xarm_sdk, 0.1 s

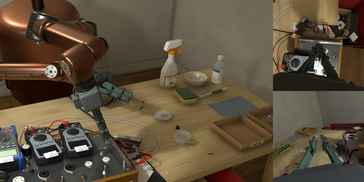R 435 515 937, 7 98 -17, 100 -7 0, 18. L 701 523 945, -18 29 -94, 85 53 -1, 5. Camera 1719 836 1659, -86 -19 -47, -25 97 7
right.set_servo_cartesian([434.7, 515.3, 937.3, -179.9, -80.0, 86.0])
right.set_gripper_position(111)
left.set_servo_cartesian([700.5, 522.5, 944.8, -179.7, -20.1, 121.6])
left.set_gripper_position(29)

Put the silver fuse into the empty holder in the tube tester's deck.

right.set_servo_cartesian([434.7, 515.2, 937.4, -180.0, -79.9, 86.1])
left.set_servo_cartesian([701.8, 521.0, 931.2, -179.8, -20.0, 121.6])
left.set_gripper_position(0)
